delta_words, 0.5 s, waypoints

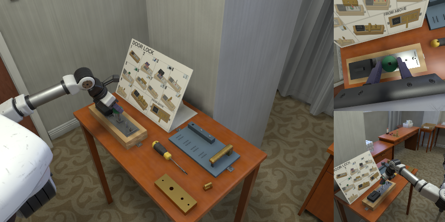R -240 738 888, 35 89 31, 66 0 -75, 42. Base. Camera 865, -2 65 76, 100 4 0

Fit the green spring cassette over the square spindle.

R down 17 close 9 B500500500
